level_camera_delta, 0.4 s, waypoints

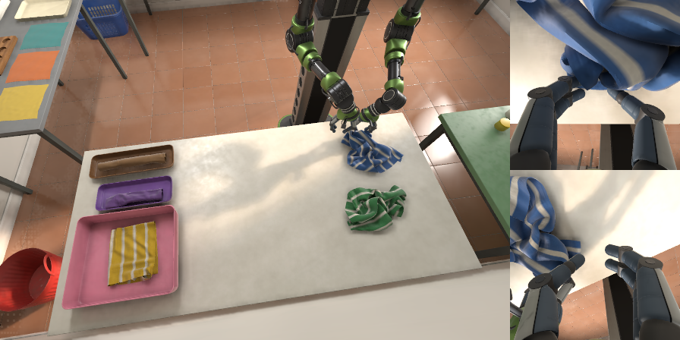R 390 950 679, 0 100 0, -95 0 31, 29, tips 0 -24 146, 12 23 147, -12 22 146. L 540 1037 737, 10 99 -1, -99 10 9, 31, tips 0 27 145, 12 -22 147, -12 -22 147. Base. Camera 1057, -1 90 44, 100 1 0

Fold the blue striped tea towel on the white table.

R500500500500500500499t500500500i500500500 L504501500500500502512t500507500i500495500m500495500 B500500500
